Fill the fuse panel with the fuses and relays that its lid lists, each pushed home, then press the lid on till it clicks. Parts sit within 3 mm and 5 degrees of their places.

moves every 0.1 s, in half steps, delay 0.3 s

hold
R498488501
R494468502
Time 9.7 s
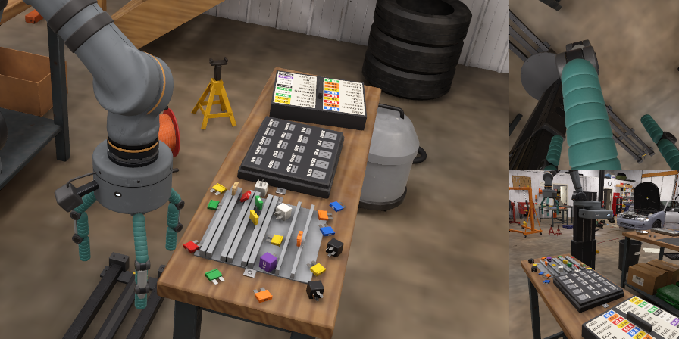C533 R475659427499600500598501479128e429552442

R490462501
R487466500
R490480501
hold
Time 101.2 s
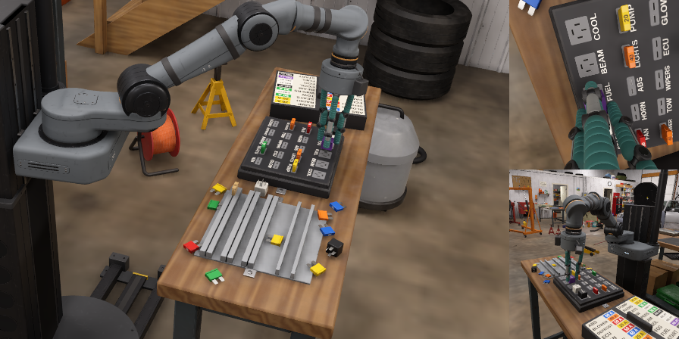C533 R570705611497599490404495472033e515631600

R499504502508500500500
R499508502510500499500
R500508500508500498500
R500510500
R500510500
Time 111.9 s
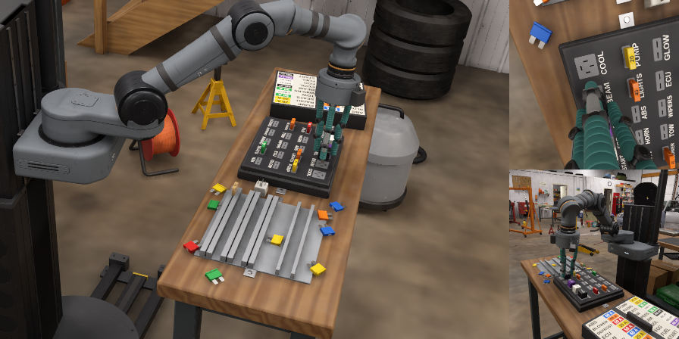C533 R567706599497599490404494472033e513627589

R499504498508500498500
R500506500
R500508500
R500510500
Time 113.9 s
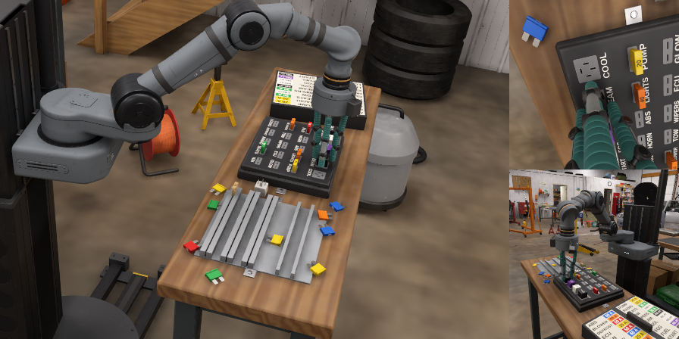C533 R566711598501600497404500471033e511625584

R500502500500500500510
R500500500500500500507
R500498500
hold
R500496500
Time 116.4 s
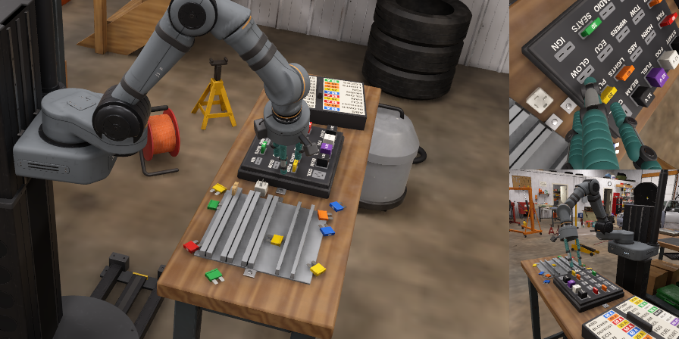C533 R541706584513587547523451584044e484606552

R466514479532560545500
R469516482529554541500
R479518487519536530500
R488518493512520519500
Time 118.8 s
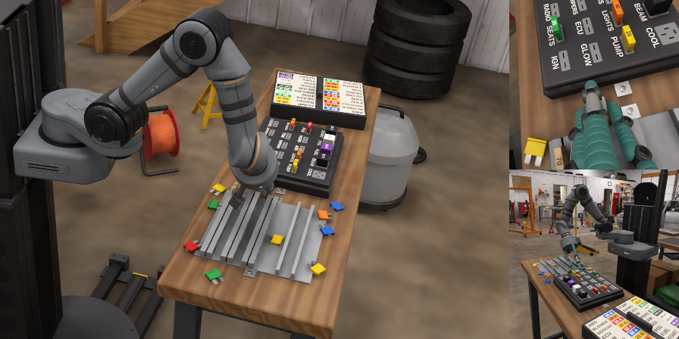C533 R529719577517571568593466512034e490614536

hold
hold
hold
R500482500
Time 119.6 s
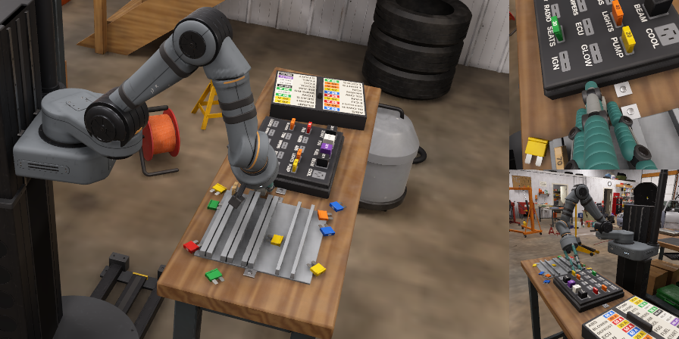C533 R529717577517571568593466512032e489613537

R502482508488442445500
R503492510486438441500
R501496510486438440500
R500498508486438440500e492502494
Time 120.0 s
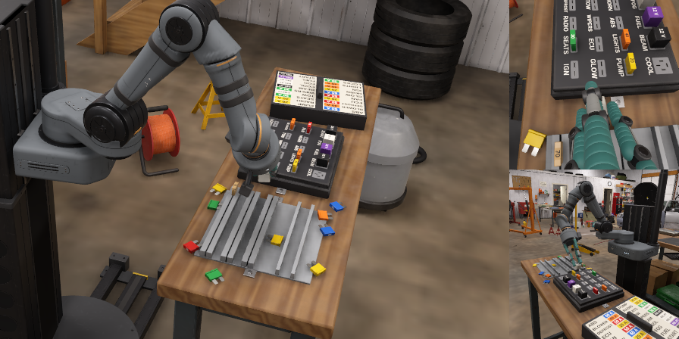C533 R529709578517571568580449532032e483609539

R500498508486438440500
R502498506485436438500
R502500508485438438500
R503500510486438440500
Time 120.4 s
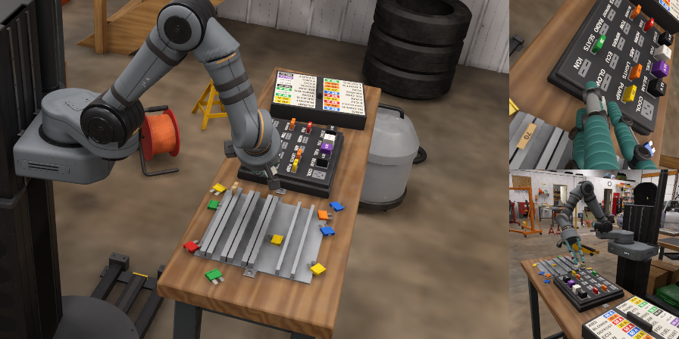C533 R530708580517571569528430565032e482609539

R501500510486436440500
R500498508485436438500
R500498508485438438500
R502498508485438438500
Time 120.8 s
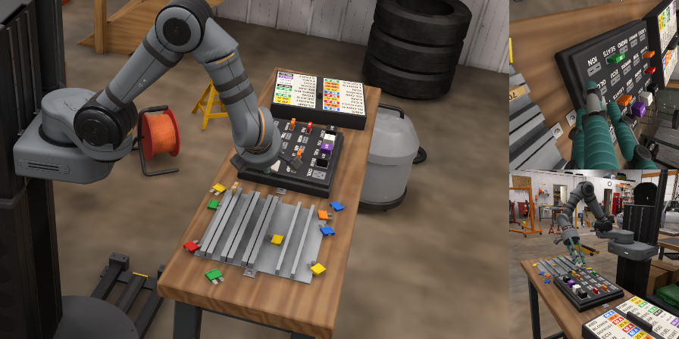C533 R530707582517570569463440570032e481609539

R502500508486438440500
R502502508486438440500
R501502510487438437500
R500508508486442441500e494512495
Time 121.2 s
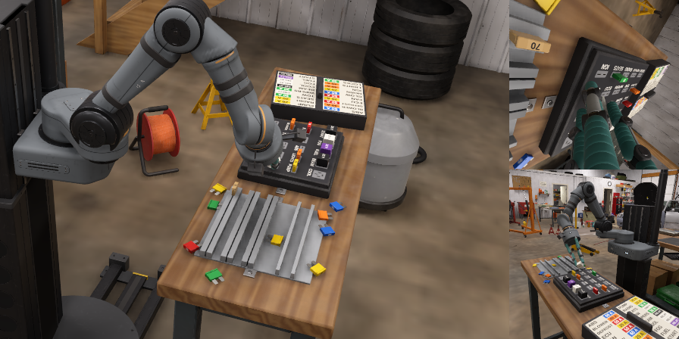C533 R530707583517570569418471549032e481610539

R502514506489450451500
R501520502493470471500
R501524502498488488500
R499516502
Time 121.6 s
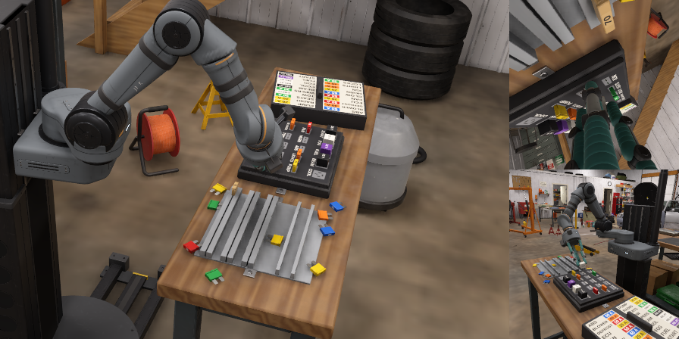C533 R531708585517570569403523501032e480611539

hold
R499500498
R499500498498500501500
hold
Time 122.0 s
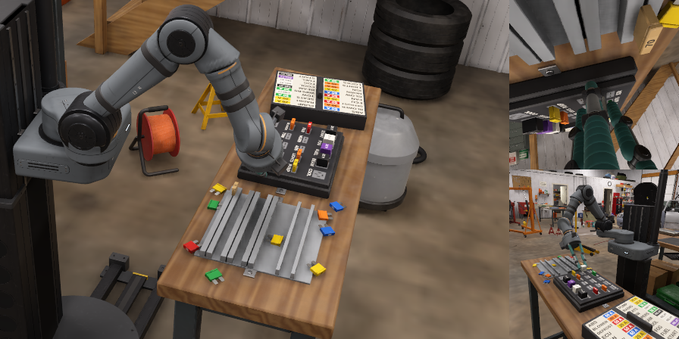C533 R531712586516569570408536486032e482614538

hold
R500504500
R500510500501502498500
hold
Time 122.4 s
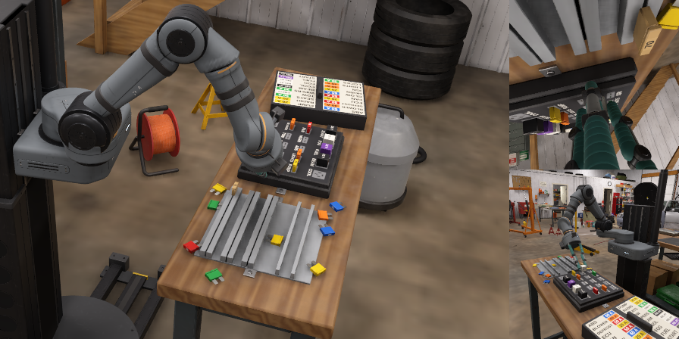C533 R531712586516570569407535486032e482614538

R500502500
hold
hold
hold
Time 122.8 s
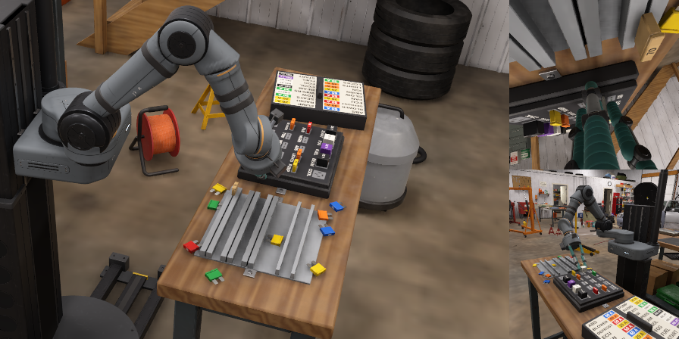C533 R531714586518570570408536487032e482615538

R500500500500500500510
R500498500500500500508
R499494496
R497490490
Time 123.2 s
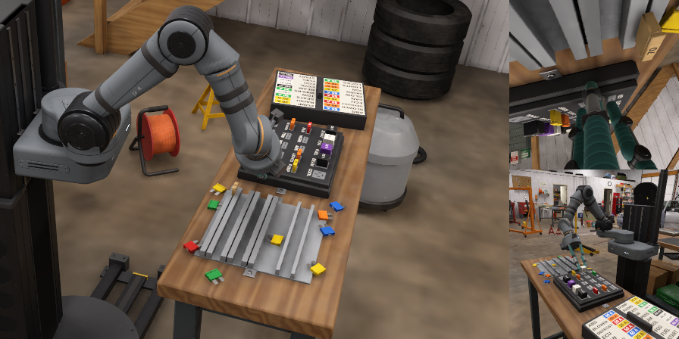C533 R531714586518570570408536487032e482615538

R495486485
R497480482499498498500
R499474490493490490500
R501470502483476480503
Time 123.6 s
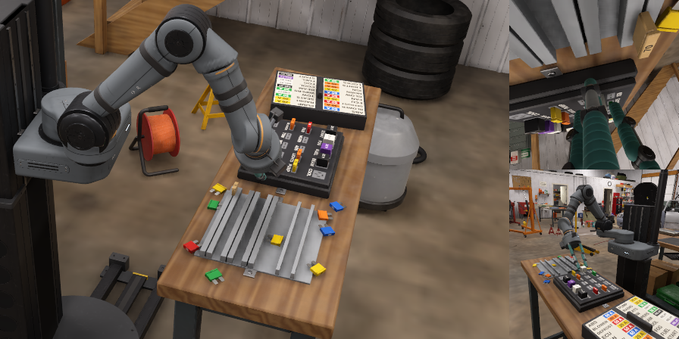C533 R530712585518570569408536487041e481614538

R502474512473456466500
R502482514464440459500
R504490513462432457500
R504494513463430459500
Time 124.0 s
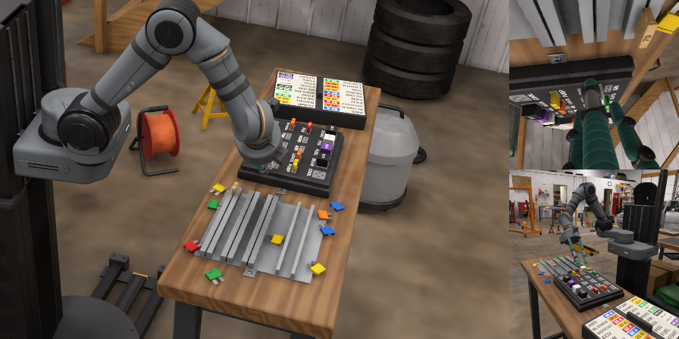C533 R530706583517574566415545472042e477610538

R504496513463428461500
R502496514464424465500
R502496514466422471500
R504496513465422475500
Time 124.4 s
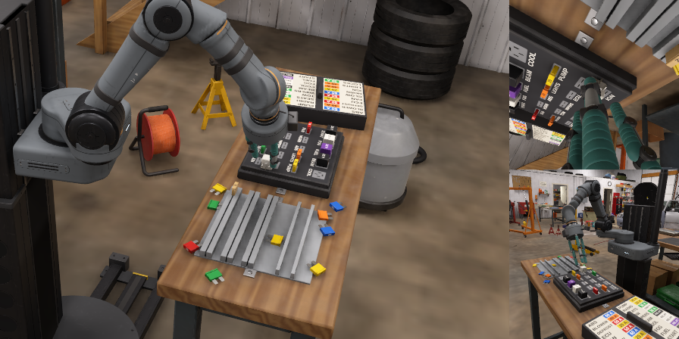C533 R531704586512585551458551425044e474607545

R503496511466420477500
R502496514467418481500
R502496514469416486500
R502496514470416490500
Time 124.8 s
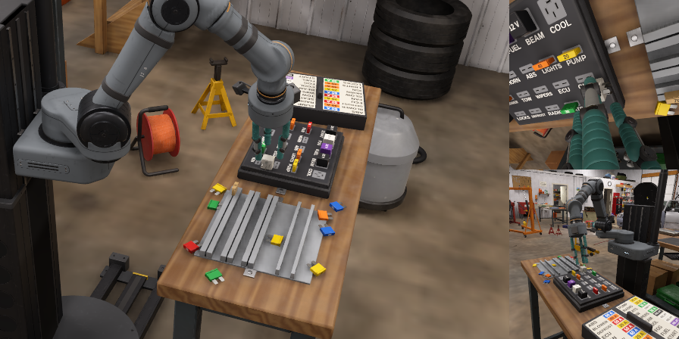C533 R531703588508593535513534407044e474605553

R503498511471416494500
R503498511472416498500
R503498511473414502500
R502500512473414506500
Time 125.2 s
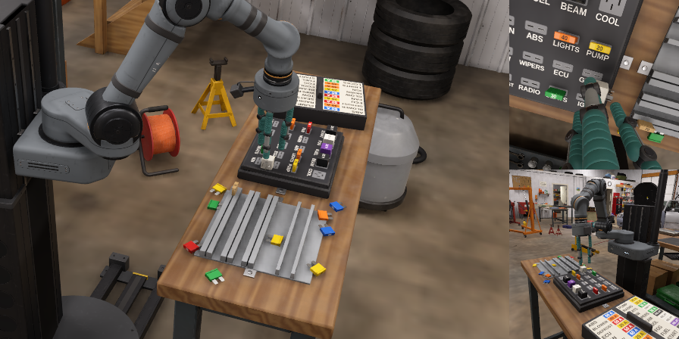C533 R532702592502599514575507435044e478606562

R502504512476418509500
R502512512479426513500
R502518508485446511500
R501522504492468507500
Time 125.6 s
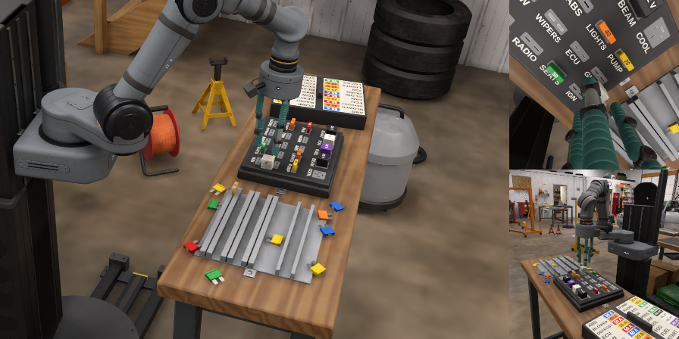C533 R532702594497600494600502493044e484608572

R500514500
R500504500500498500500
R500500500
hold
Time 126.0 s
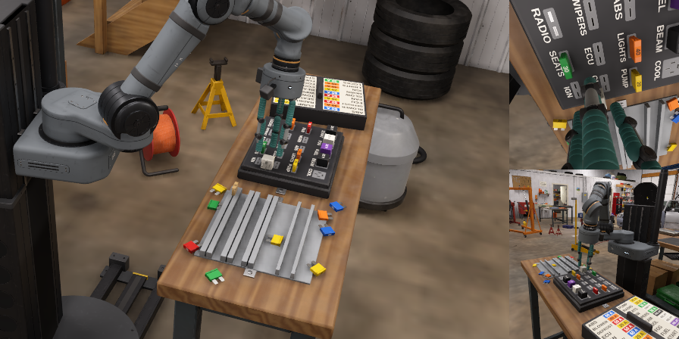C533 R533705596495598483596510527044e489611580

R500502500
R500514500499502498500
R500526500499502496500
R500526500
R500520500499502498500
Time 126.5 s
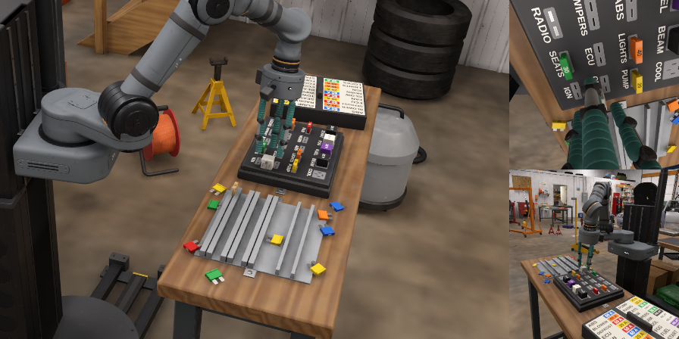C533 R533706595495598483596510527044e489611580

R500512500
R500504500500500500500
hold
R500500500500500500487
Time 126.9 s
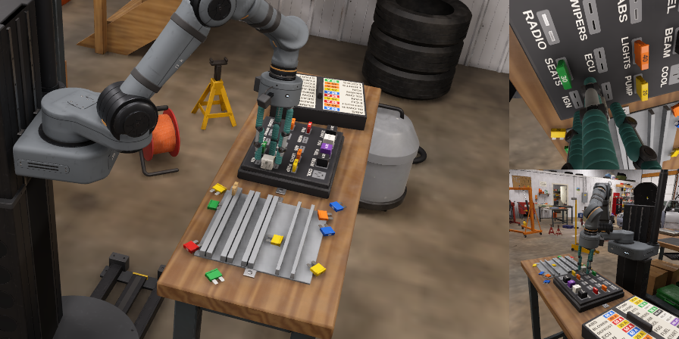C533 R533712595496598482596508526044e490612581

hold
hold
hold
hold
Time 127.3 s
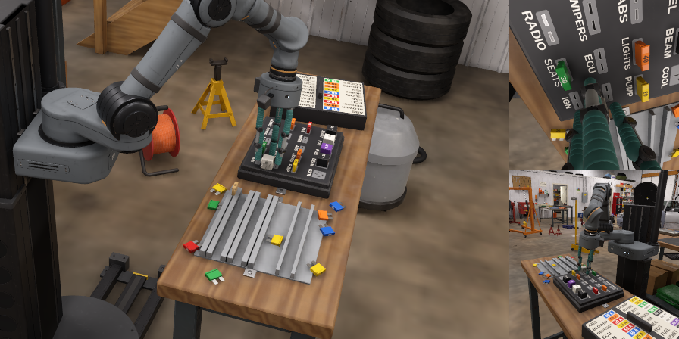C533 R533712595496598482596508526040e490613581

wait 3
R501482498499512498500
R504468493498528494500e493498492
R510470486495554491500
R513480479494578487500
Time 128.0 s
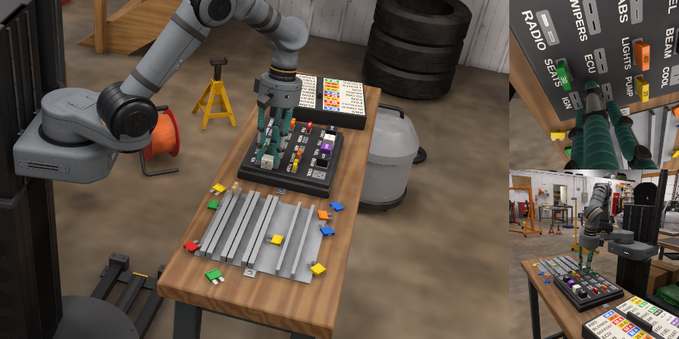C533 R533712595496598482596508526033e490613581

R514492477493588483500
R513498475493590483500
R513500475493590483500
R514500477492590481500
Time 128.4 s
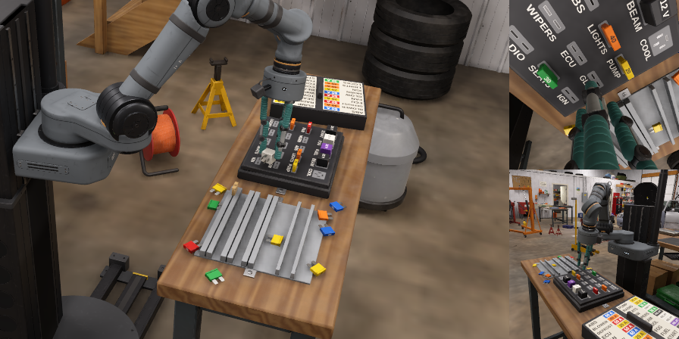C533 R535706593496598481599502488033e490612580

R514500477492588480500
R514500477492586480500
R513500475492588480500
R514500477492588480500e512512492
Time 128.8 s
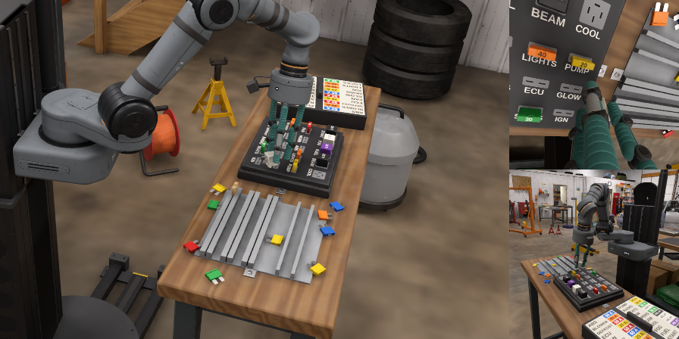C533 R538706587494597478569488428033e492613579

R512500478492588480500e509514489
R511502476491588478500
R514502477491588476500
R514502477491588476500
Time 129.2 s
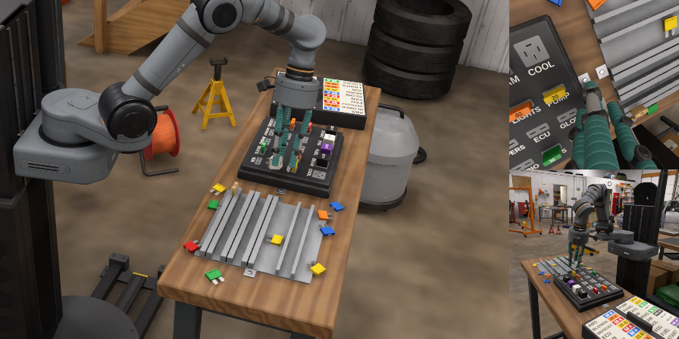C533 R541706582494597475508476403033e494615577

R514504477491586476500
R513508475491586476500
R513520479491576478500
R509532483494562481500
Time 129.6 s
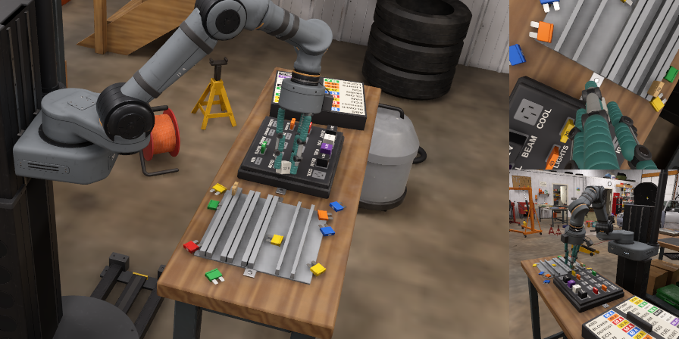C533 R543706577493596473443474422033e497617576

R505534490497536489500
R501528498
R502516508
R502504512502500499500
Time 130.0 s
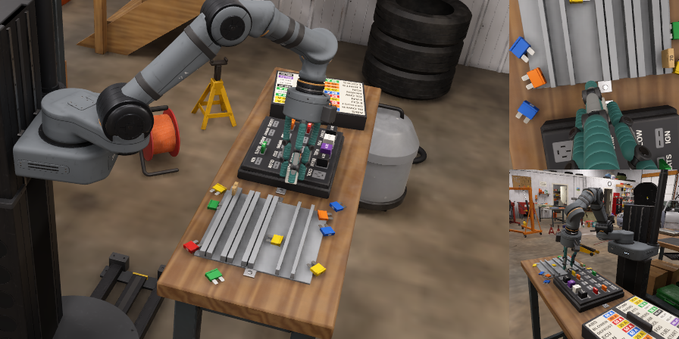C533 R546710573492595471407483468033e500620575

R504490513508500498500
R503482518515500495500
R505480524519498494500
R504484526520498496500
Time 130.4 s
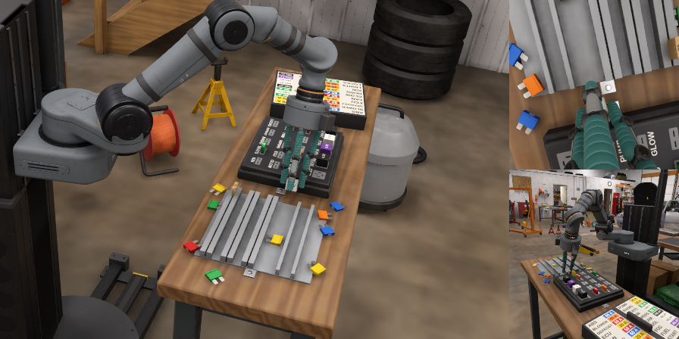C533 R546714573492595470405484473033e501622575

R508486533522500496500
R509488535522500496500
R504480522513502496500
R504468513508510498490
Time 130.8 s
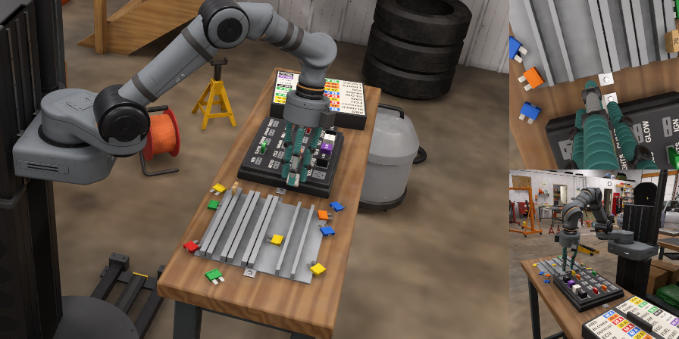C533 R547711574495598479405489473034e498619571

R513466515506536498500
R523476514503564497500
R527488513501576498500e527520506
R527496515502580499500
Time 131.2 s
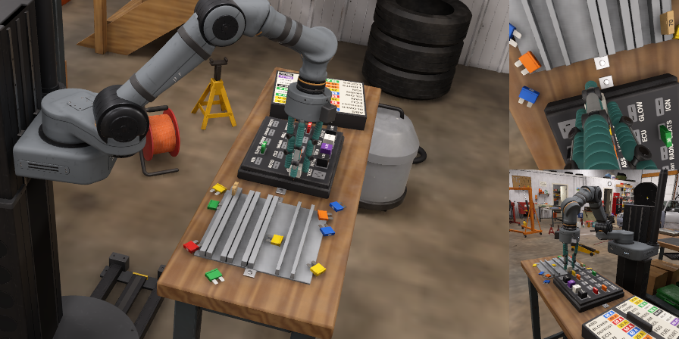C533 R548707580497600491403495475033e496617569

R526500515502580499500
R526502515502580499500
R528504517500580500500
R527504515501578502500
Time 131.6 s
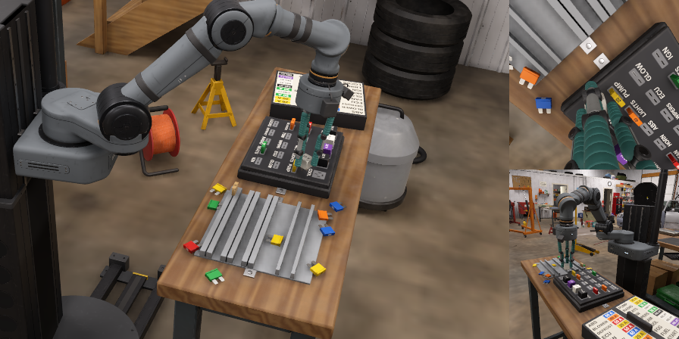C533 R553703583494600495404496528033e502620571

R525506513499574502500
R521508513499566502500
R516508510501548502500
R510506505500528500500
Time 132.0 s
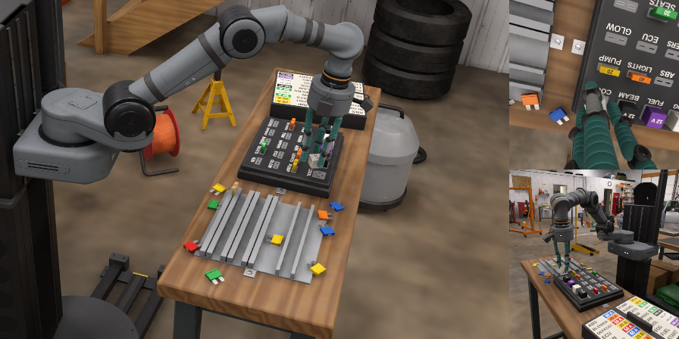C533 R558704586492600499431495572033e508625573

R504504501500514500500
hold
hold
hold
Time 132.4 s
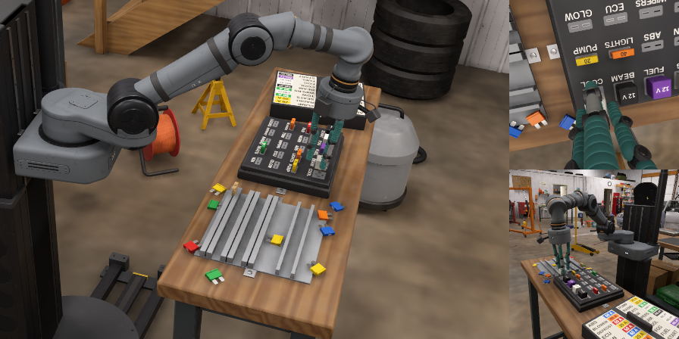C533 R563706588490599502470495595033e512629574

R498502501499500498500
hold
R498502501498500499500
R498504501498500499500
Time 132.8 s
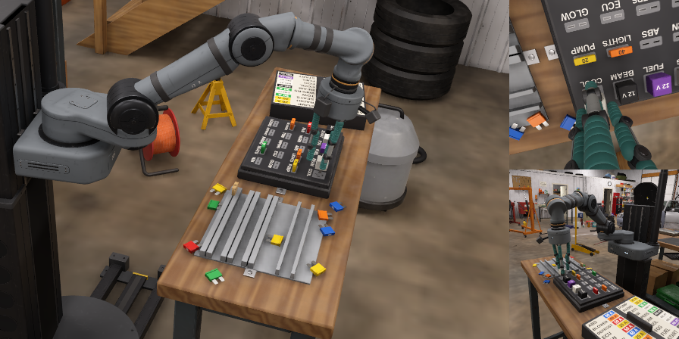C533 R563706588490599503472495596033e512629574

R499506502
R500508500
R499512498
R500512500
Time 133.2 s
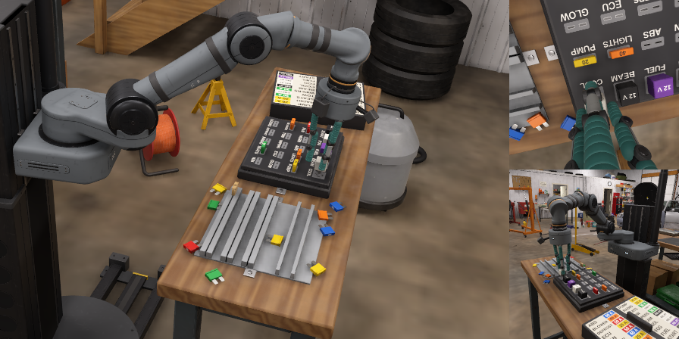C533 R562707588491600501472496596033e511628574

R500510500
R498510501
R498512501
R498516501
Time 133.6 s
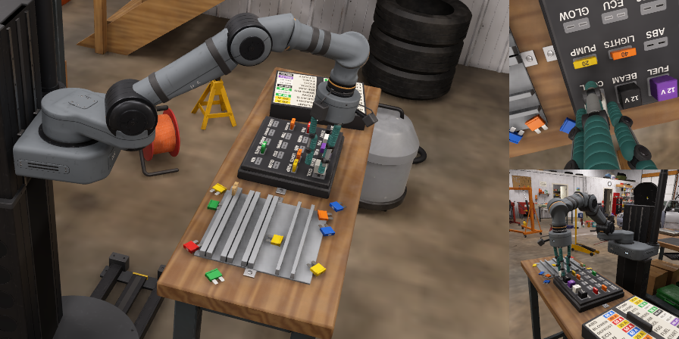C533 R562709588491600501472496596033e511629574

R498518501
R496522501
R496526501
R496528501
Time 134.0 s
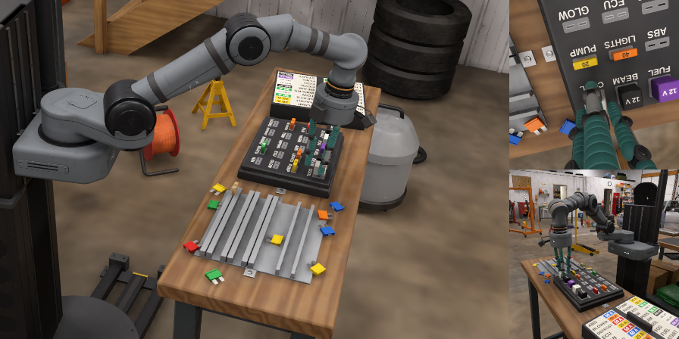C533 R562710588493600501472497596033e511629574

R496530501
R496532501
R496532501
hold
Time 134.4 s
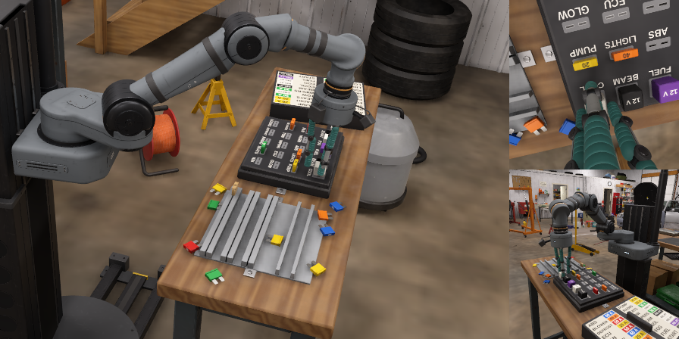C533 R562710588494600501472497596033e511628574

hold
hold
R498512501501500502500e498510494
R498502501500500500510
